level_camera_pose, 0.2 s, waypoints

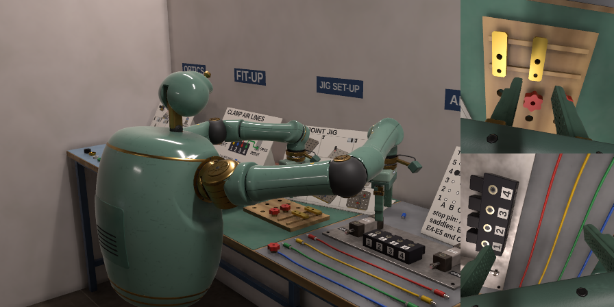R 399 535 1424, 0 100 -1, -44 -1 -90, 110. L 203 606 1804, 0 100 0, -87 0 -49, 38. Base. Camera 707, -1 25 97, 100 4 0
R600634606500600499456499410110 L551652701500600500413500451038 B500500500

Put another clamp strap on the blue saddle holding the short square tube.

L553658699500600501418500443038
